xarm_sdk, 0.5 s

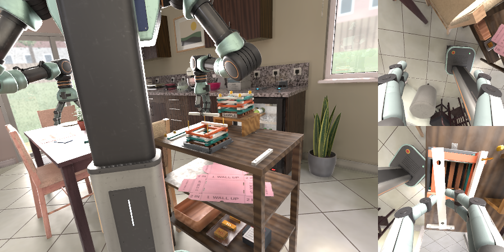R 275 -309 186, 0 0 -100, 75 -66 0, 13, tips 0 -16 145, 12 15 147, -12 15 147. L 259 299 220, 0 0 -100, 0 -100 0, 126, tips 0 75 145, 12 -74 147, -12 -74 147. Base. Camera -712 -157 385, 96 -7 -26, -10 -99 -9
right.set_servo_cartesian([275.4, -308.6, 185.9, 179.9, -0.2, 48.6])
right.set_gripper_position(88)
right.move_thumb(0.0, -15.5, 145.1)
right.move_index(11.5, 14.6, 146.5)
right.move_middle(-11.5, 14.8, 146.6)
left.set_servo_cartesian([258.7, 299.4, 220.4, -179.9, 0.1, 0.1])
left.set_gripper_position(850)
left.move_thumb(0.0, 75.1, 145.4)
left.move_index(11.5, -74.1, 146.5)
left.move_middle(-11.5, -74.1, 146.5)
base.move(0.0, 0.0, 0.0)

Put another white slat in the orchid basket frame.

right.set_servo_cartesian([278.0, -274.5, 162.6, 179.9, -0.2, 39.7])
right.set_gripper_position(0)
right.move_thumb(0.0, -4.4, 140.9)
right.move_index(11.5, 6.0, 143.9)
right.move_middle(-11.5, 6.2, 143.8)
left.set_servo_cartesian([258.8, 300.1, 220.0, -179.9, 0.1, 0.1])
base.move(0.1, 0.0, 0.0)
